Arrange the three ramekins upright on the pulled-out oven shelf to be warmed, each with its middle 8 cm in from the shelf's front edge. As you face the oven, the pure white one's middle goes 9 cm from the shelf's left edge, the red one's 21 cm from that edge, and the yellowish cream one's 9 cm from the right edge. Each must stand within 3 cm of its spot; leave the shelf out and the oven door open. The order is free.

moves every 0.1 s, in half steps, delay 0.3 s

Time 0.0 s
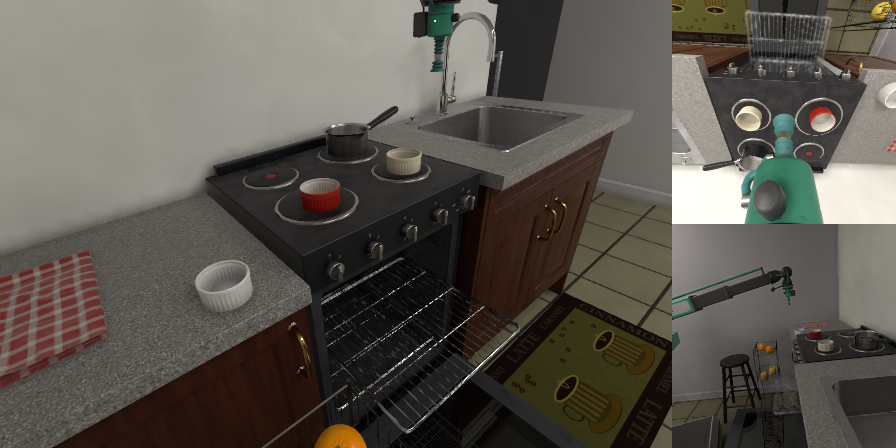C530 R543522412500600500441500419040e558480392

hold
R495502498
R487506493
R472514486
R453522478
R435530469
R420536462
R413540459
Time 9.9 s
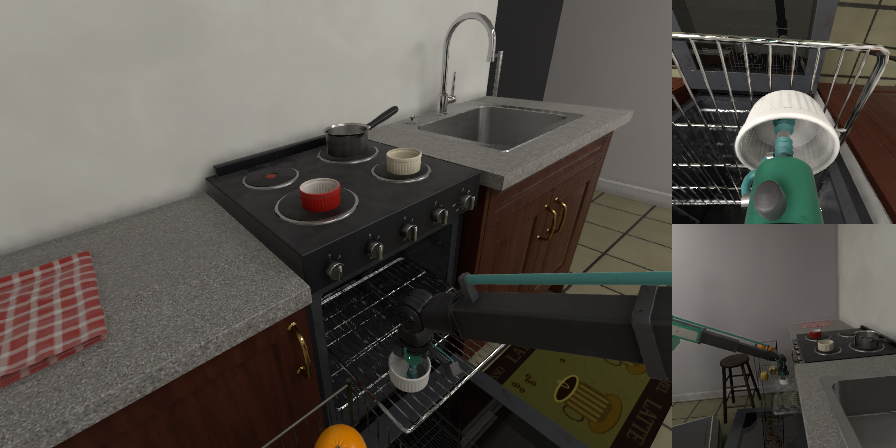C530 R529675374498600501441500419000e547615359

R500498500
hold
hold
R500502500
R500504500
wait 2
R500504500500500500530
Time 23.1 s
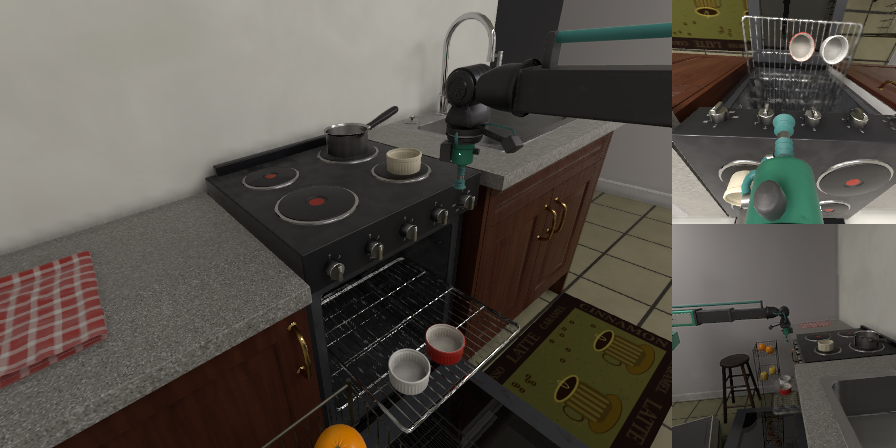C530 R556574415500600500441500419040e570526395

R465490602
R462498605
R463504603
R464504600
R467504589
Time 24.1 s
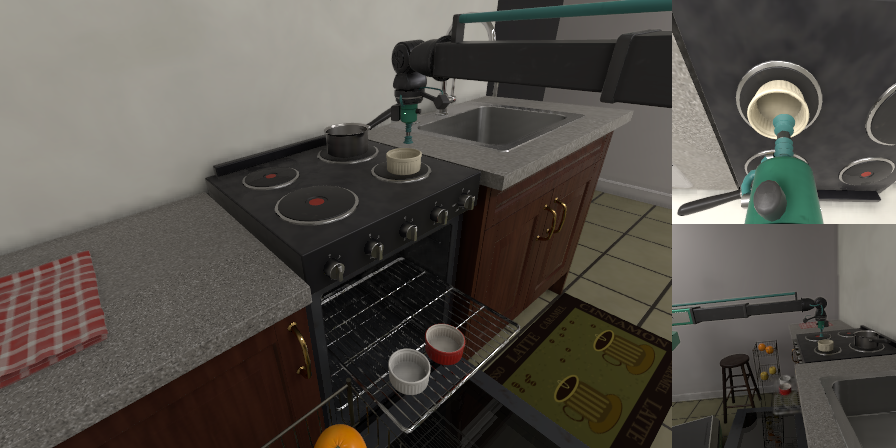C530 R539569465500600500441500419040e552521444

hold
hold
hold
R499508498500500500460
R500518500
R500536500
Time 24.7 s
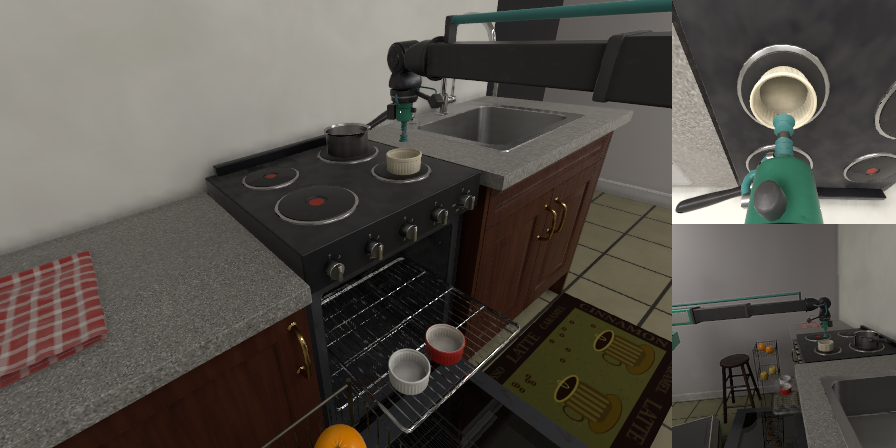C530 R538569467500600500441500419040e551521446

R500550500
R500554500
R501548502
R501538502
R500528500
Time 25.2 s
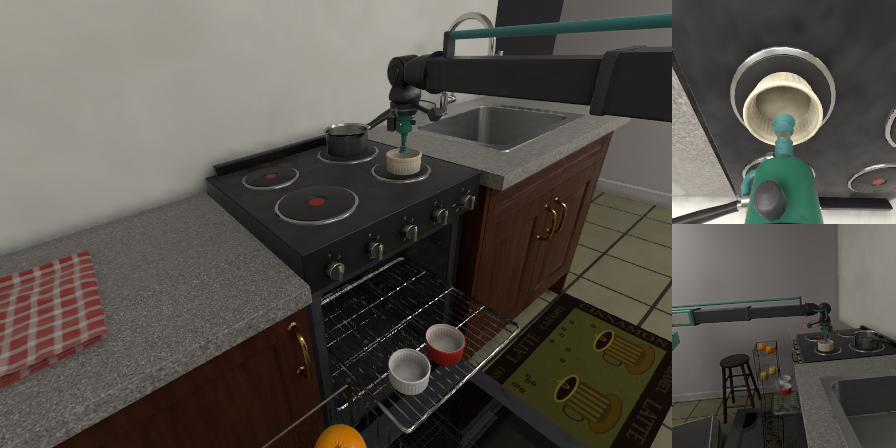C530 R538579467500600500441500419000e551530446

R500518500
R500512500
R500506500
hold
R500502500
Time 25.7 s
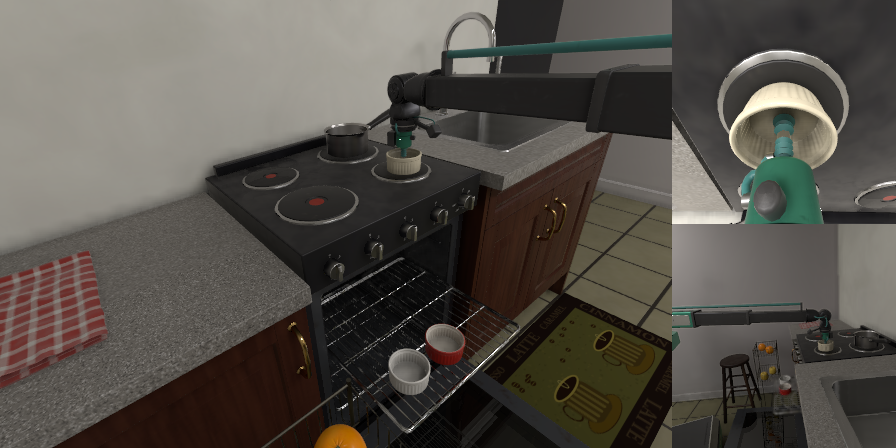C530 R538587468500600500441500419000e551537446

hold
R500500500
R502492499
R503478496
R508456489
R515442478
R530442456
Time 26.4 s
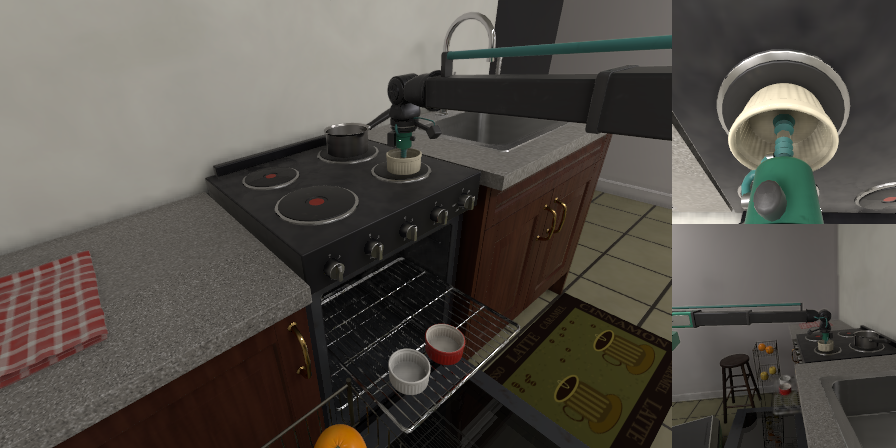C530 R538586467500600500441500419000e551535446

R544456435
R556474419
R560488414
R563496411
R564500408
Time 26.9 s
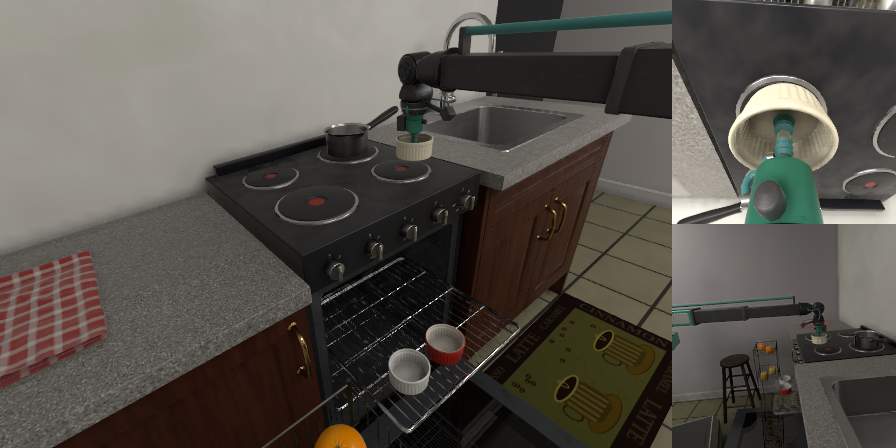C530 R546573456500600500441500419000e561524432

R562510409
R558522411
R553540418
R548558426
R540576437
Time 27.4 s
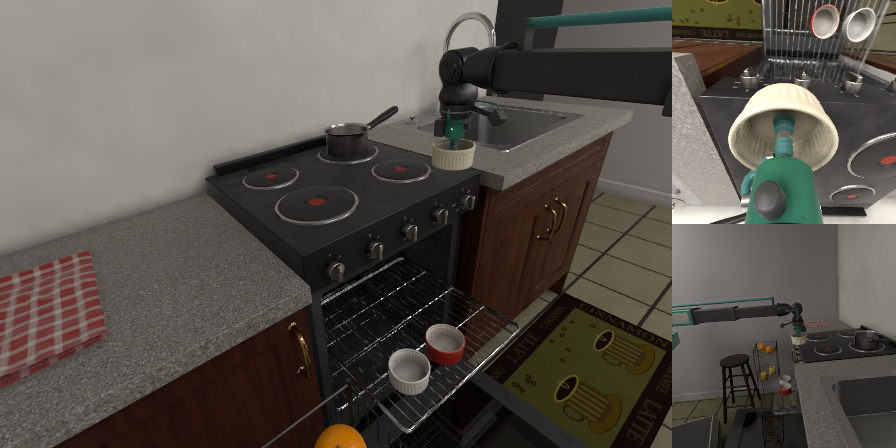C530 R563574431500600500441500419000e578526407

R530588451
R521598463
R513602474
R507606484
R502606492
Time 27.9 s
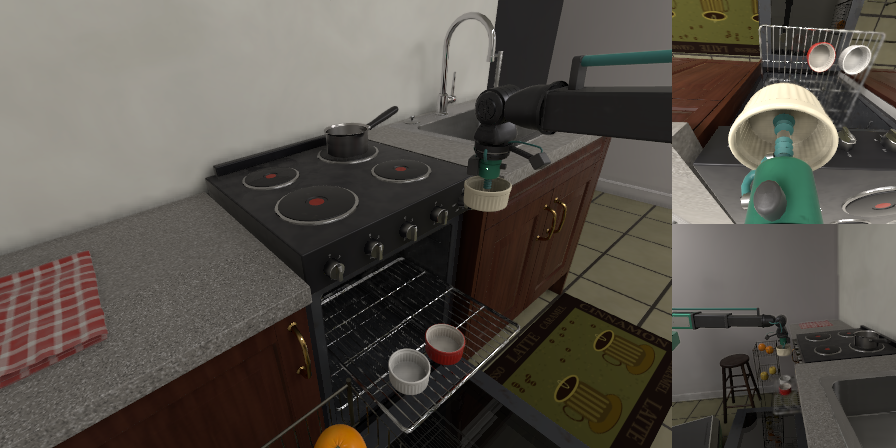C530 R575594414500600500441500419000e588545392

R498606496
R496608497
R497608499
R497606499
R497608499
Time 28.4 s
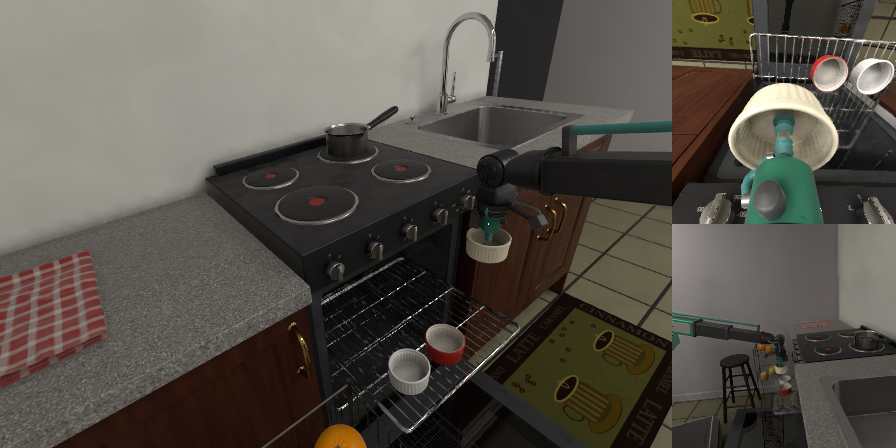C530 R576624411500600500441500419000e588572390

R497608499
R500606500
R500598500
R500580500
R500566500
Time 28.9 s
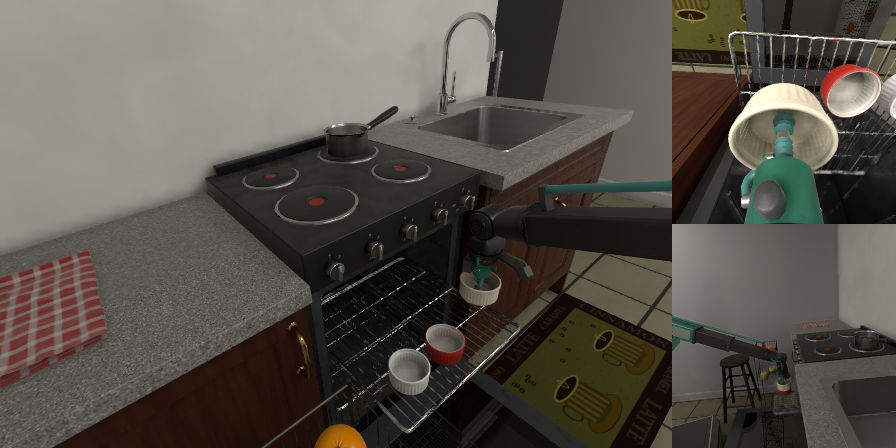C530 R575654411500600500441500419000e587599391

R500550500
R500534500
R500520500
R500514500
hold
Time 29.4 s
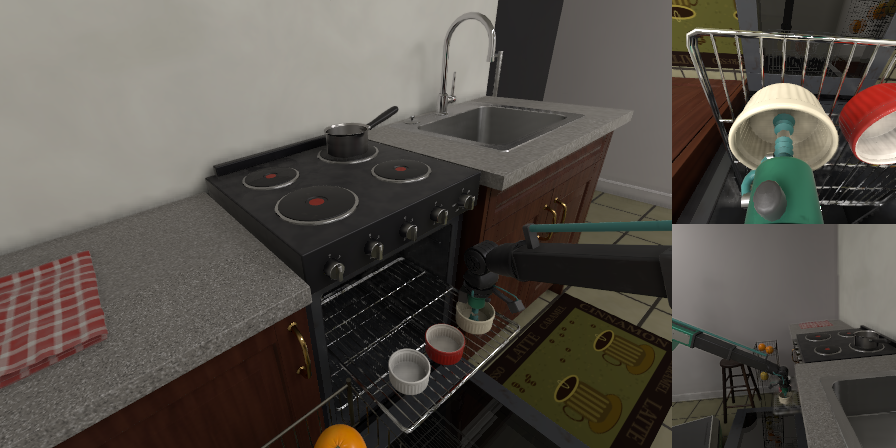C530 R575674411500600500441500419000e586615391

hold
R500504500500500500530
hold
hold
hold
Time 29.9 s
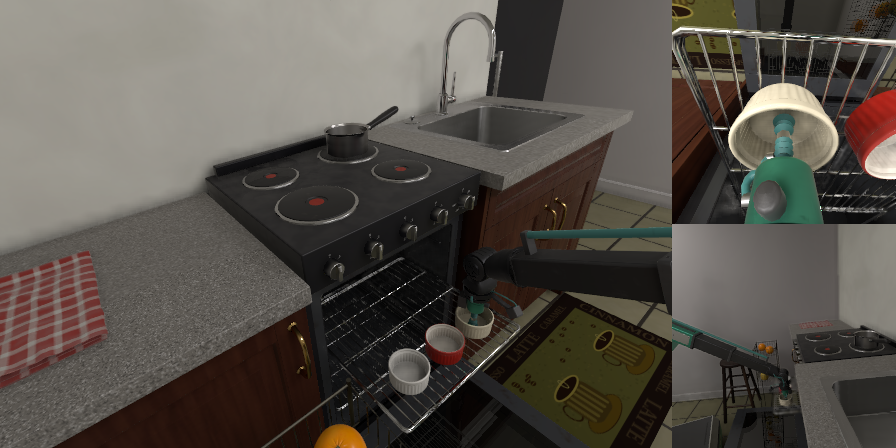C530 R575676411500600500441500419000e586616391

hold
hold
R500498500
R500492500
R500480500
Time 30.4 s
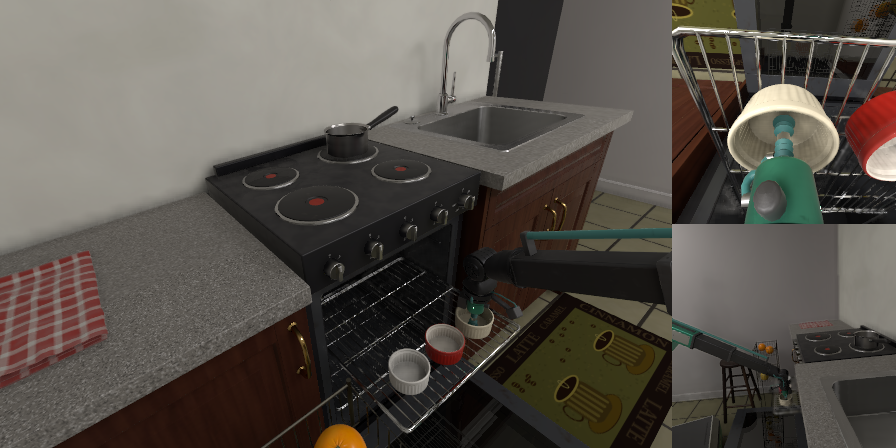C530 R575676411500600500441500419040e586617391

R502462499
R502444499
R499428498
R499414494
R497410479
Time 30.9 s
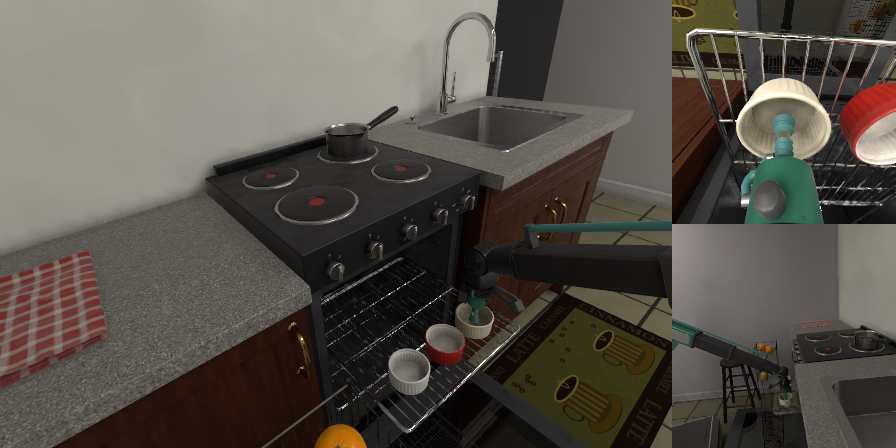C530 R575668411500600500441500419040e587609391

R496412463
R494418451
R493430447
R494442451
R497458461
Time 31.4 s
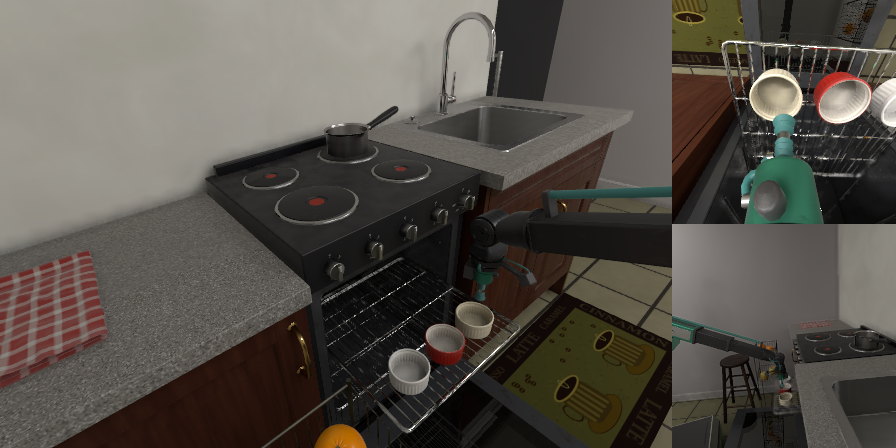C530 R574645403500600500441500419040e587588383

R496472472
R499484485
R499492494
hold
hold
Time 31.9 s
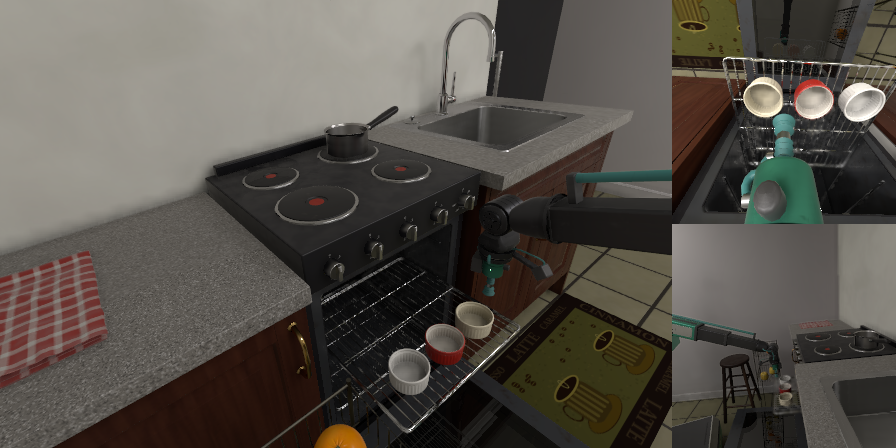C530 R573634394500600500441500419040e587578374

hold
hold
hold
hold
hold
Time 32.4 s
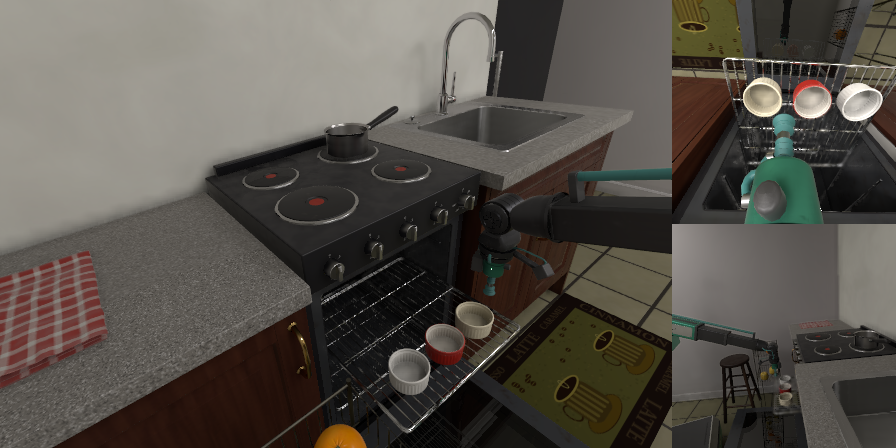C530 R573634394500600500441500419040e586578374

hold
hold
hold
hold
hold
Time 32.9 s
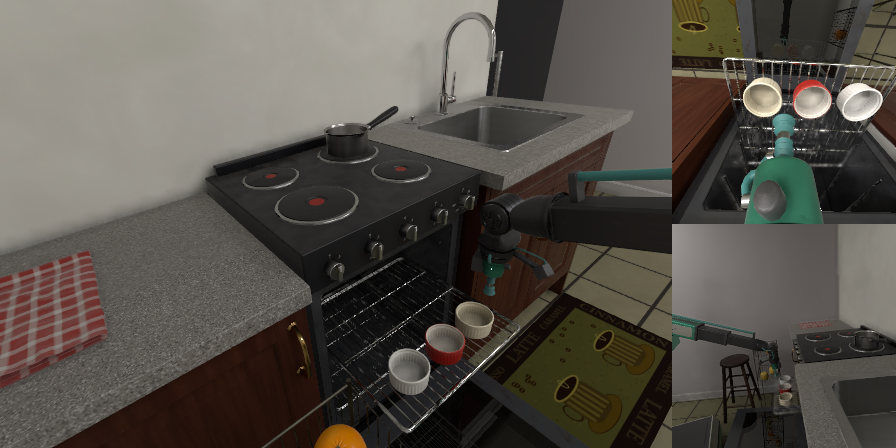C530 R573634394500600500441500419040e586578374

done
